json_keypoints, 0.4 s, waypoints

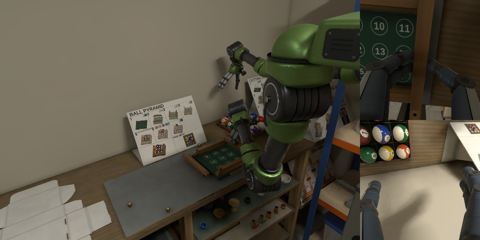R 832 -215 288, 16 31 -94, -10 95 30, 126, tips 0 -75 146, 12 74 147, -12 74 147. L 539 -24 98, 26 6 -96, 1 -100 -6, 14, tips 0 16 145, 12 -15 147, -12 -15 147. Base. Camera -251 716 741, 80 -42 -43, -49 -87 -8
{"right": {"points": [812.7, -252.2, 400.5, 839.5, -284.0, 266.2, 824.1, -145.4, 309.9], "thumb": [0.0, -74.9, 145.6], "index": [11.5, 73.7, 146.7], "middle": [-11.5, 73.7, 146.7]}, "left": {"points": [507.5, -31.0, 213.7, 538.7, -41.5, 97.0, 538.5, -7.1, 98.9], "thumb": [0.0, 16.5, 144.6], "index": [11.5, -15.2, 146.5], "middle": [-11.5, -14.9, 146.5]}, "base": [0.0, 0.0, 0.000]}

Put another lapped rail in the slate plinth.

{"right": {"points": [812.5, -252.0, 400.6, 839.4, -283.8, 266.4, 824.1, -145.2, 310.0], "middle": [-11.5, 73.6, 146.8]}, "left": {"points": [510.4, -31.4, 203.5, 539.6, -31.4, 86.7, 539.3, -11.2, 88.3], "thumb": [0.0, 1.7, 138.3], "index": [11.5, -3.0, 141.7], "middle": [-11.5, -1.0, 141.4]}, "base": [0.2, 0.2, 0.000]}
